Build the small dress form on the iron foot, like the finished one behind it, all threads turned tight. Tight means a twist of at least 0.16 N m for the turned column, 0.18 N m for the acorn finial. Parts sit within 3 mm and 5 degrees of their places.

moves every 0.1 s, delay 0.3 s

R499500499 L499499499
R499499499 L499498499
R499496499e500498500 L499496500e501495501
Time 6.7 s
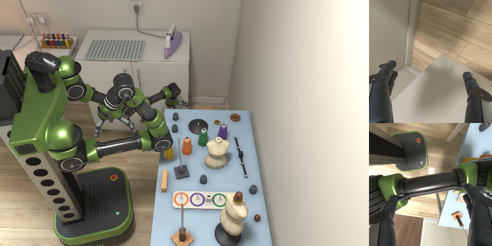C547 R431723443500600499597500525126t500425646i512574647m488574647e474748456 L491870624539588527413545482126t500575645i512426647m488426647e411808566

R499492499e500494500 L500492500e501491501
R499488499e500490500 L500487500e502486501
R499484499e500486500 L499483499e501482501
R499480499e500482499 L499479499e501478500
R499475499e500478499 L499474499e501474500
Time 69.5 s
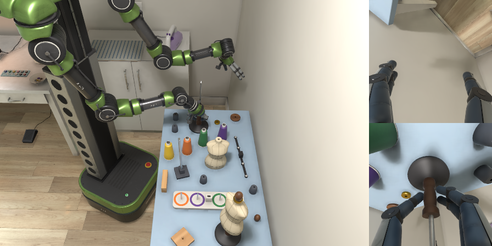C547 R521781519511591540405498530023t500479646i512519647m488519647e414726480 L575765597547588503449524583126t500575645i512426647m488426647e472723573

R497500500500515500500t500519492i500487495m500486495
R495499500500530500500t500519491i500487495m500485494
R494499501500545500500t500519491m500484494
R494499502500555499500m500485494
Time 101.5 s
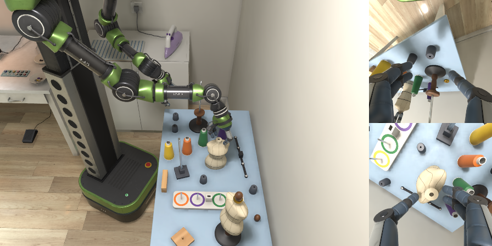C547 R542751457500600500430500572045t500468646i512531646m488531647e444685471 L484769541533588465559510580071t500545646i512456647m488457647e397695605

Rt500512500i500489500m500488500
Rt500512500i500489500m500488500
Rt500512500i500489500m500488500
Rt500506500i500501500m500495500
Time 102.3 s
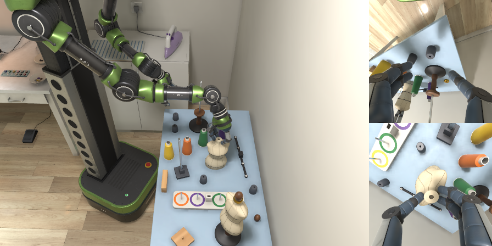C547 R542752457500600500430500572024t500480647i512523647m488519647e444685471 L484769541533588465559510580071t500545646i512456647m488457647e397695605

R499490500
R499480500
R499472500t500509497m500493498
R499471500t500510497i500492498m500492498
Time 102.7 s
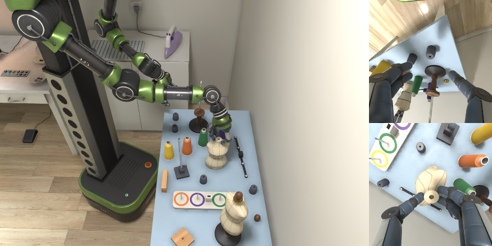C547 R542752457500600500430500572023t500480646i512522647m488519647e444685471 L484769541533588465559510580071t500545646i512456647m488457647e397695605

R499476500
R499483500t500511496i500491497m500491497
hold
Rt500513495i500489497m500489496
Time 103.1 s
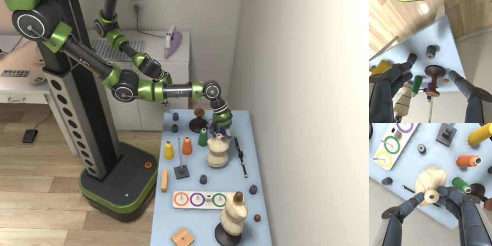C547 R542745457500600500430500572022t500481645i512522647m488519647e443686471 L484769541533588465559510580071t500545646i512456647m488457647e397695605

hold
Rt500514495i500488497m500488496
Ri500487496m500487495
Rt500515494
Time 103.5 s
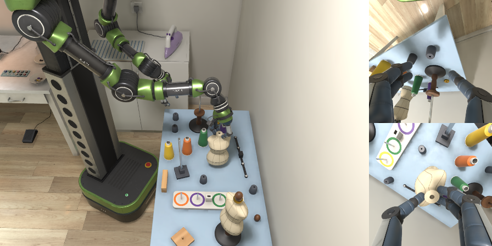C547 R542742458500600500430500572021t500481645i512521647m488519647e443686471 L484769541533588465559510580071t500545646i512456647m488457647e397695605

R498497500t500516494i500486495m500486495
R493490505
R487482510499499500500t500518493i500485495m500485494
R479470519498498501500
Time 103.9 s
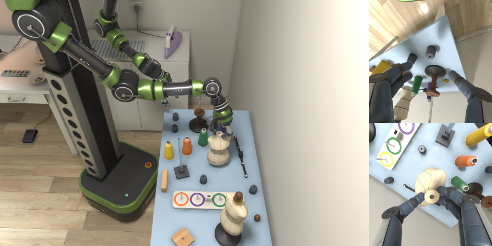C547 R542742458500600500430500572021t500482645i512521647m488518647e443686471 L484769541533588465559510580071t500545646i512456647m488457647e397695605

R471462526497497501500t500519492i500483494m500484494
R465454532497497500500
R460452535498496500500t500520491i500482493m500483493
R457451537498496500500
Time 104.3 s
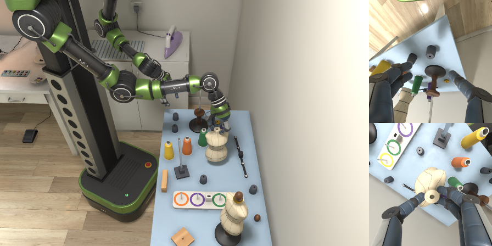C547 R537735462500600498429501571020t500482645i512521647m488518646e439689473 L484769540533588465559510580071t500545646i512456647m488457647e397695605

R455451538499495500500t500522491i500481493m500481493
R454452539499494499500
R453452539499493499500
R453453539499492499500
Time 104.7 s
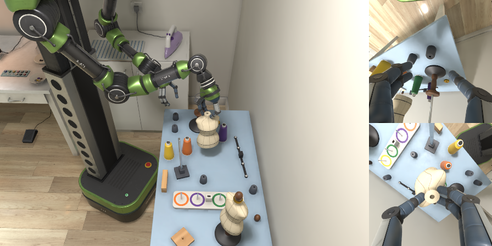C547 R527722472501600496427503568020t500482645i512521647m488518646e433693476 L484769541533588465559510580071t500545646i512456647m488457647e397695605

R453453540500492499500
R454453541500491498500
R456453542501489498500
R459452544501487498500
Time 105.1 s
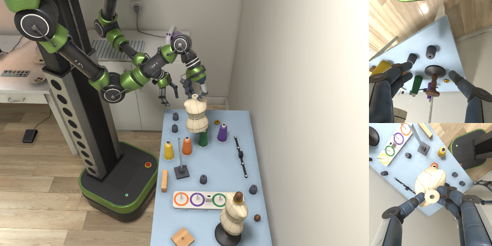C547 R511705485503600495421506561020t500482645i512521647m488518647e425698482 L484769541533588465559510580071t500545646i512456647m488457647e397695605

R464451545501486498500
R473449548500484497500
R485447550500482497500
R501447550499481497500
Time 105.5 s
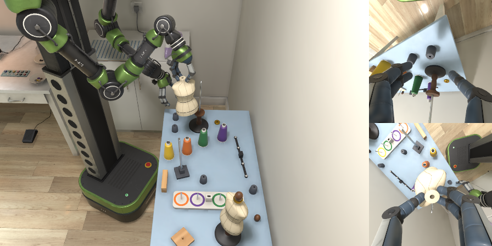C547 R499693497506600496415508552020t500482645i512521647m488518647e423698486 L484769541533588465559510580071t500545646i512456647m488457647e397695605

R517449547499480498500
R533454541499480500500
R547461533499481502500
R556473520499484506500
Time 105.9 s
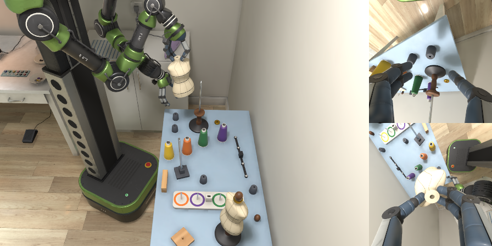C547 R496675514511599497406511533020t500482645i512521647m488518647e430691497 L484769541533588465559510580071t500545646i512456647m488457647e397695605

R559486507500487509500
R551498496501491510500
R538505491502495510500t500521491i500480493m500481492
R523507490502497508500
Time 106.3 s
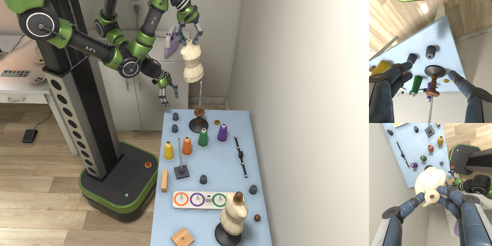C547 R512665523506600496401506515020t500482645i512521647m488518647e444678503 L484769541533588465559510580071t500545646i512456647m488457647e397695605

R512506492
R505503495
hold
hold
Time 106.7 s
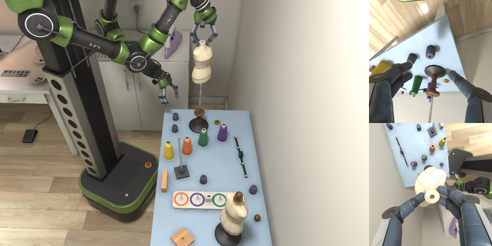C547 R522667521496600498401497510020t500482645i512521647m488518647e450672500 L485769540533588465559510580071t500545646i512456647m488457647e397695605

hold
R498504501499500501500
R498509502498500501500
R498513503
R498515502499500501500
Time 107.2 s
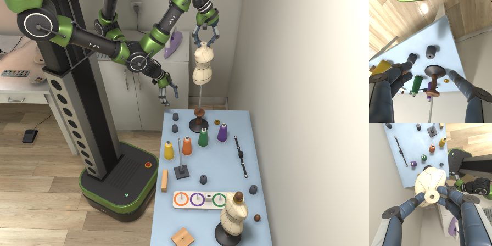C547 R523667520495600498401496510020t500482645i512521647m488518647e451671499 L484769541533588465559510580071t500545646i512456647m488457647e397695605

R498515500
R498514499
R498511499
R498507499
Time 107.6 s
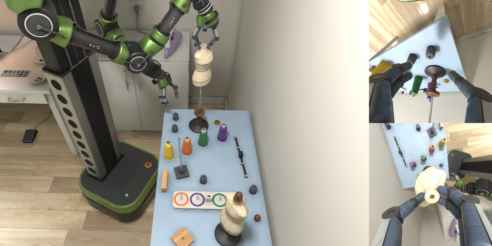C547 R523672521494600497401494510020t500482645i512521647m488518647e450673499 L484769541533588465559510580071t500545646i512456647m488457647e397695605

hold
hold
hold
hold
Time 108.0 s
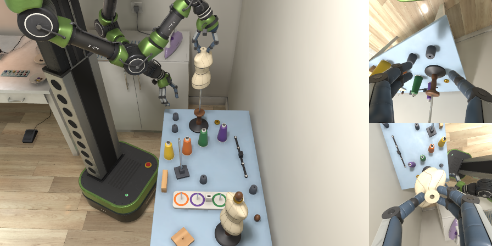C547 R523675521494600497401494510020t500482645i512521647m488518647e449675499 L484769541533588465559510580071t500545646i512456647m488457647e397695605

R498510499
R499523499
R499540499
R499552499
R498561499
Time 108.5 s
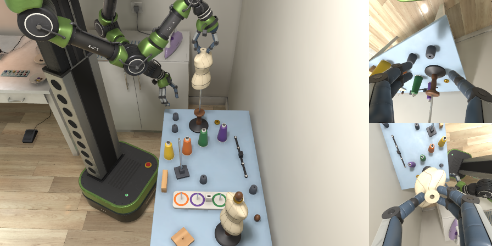C547 R523676521494600497401494510020t500482645i512521647m488518647e448675499 L484769541533588465559510580071t500545646i512456647m488457647e397695605

R498566499
R498569500
R498570499
R498564499
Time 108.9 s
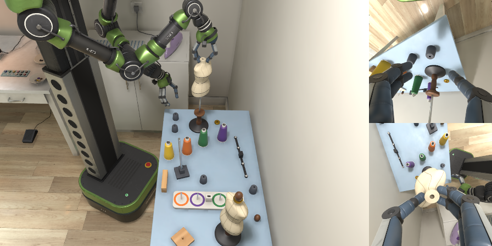C547 R523693520493600497401494510020t500482645i512521647m488518646e441683496 L484769541533588465559510580071t500545646i512456647m488457647e397695605

R498555499
R498542499
R498530499t500520492i500480492m500480492
R499518499
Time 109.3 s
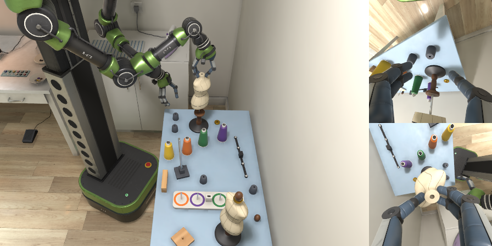C547 R523712521493600497401493510020t500482645i512521647m488518646e436688494 L484769541533588465559510580071t500545646i512456647m488457647e397695605

R499511499
hold
hold
hold
